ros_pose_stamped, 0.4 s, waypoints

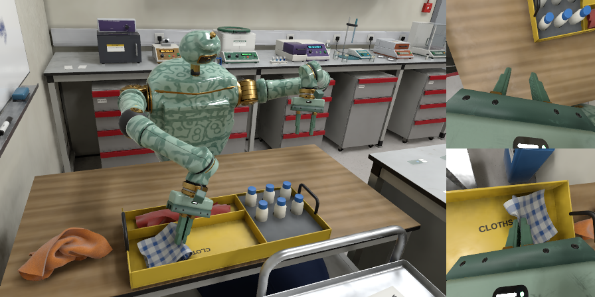R 761 -203 856, 36 -36 -86, 0 -92 39, 4. L 490 319 1000, 31 -15 -94, -41 -91 1, 39. Base. Camera 1422 -348 1462, -84 32 -44, 33 94 5
right_pose: {position: {x: 0.7611, y: -0.2028, z: 0.8558}, orientation: {x: 0.963, y: 0.037, z: 0.182, w: 0.196}}
right_gripper: {position: 0.0038}
left_pose: {position: {x: 0.4902, y: 0.3191, z: 1.0001}, orientation: {x: 0.963, y: -0.208, z: 0.167, w: 0.041}}
left_gripper: {position: 0.0392}
base: {forward: 0.0000, left: 0.0000, turn_left: 0.000}

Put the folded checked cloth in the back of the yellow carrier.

right_pose: {position: {x: 0.7605, y: -0.1948, z: 0.8487}, orientation: {x: 0.959, y: 0.039, z: 0.183, w: 0.212}}
right_gripper: {position: 0.0039}
left_pose: {position: {x: 0.4901, y: 0.3191, z: 1.0002}, orientation: {x: 0.963, y: -0.208, z: 0.167, w: 0.042}}
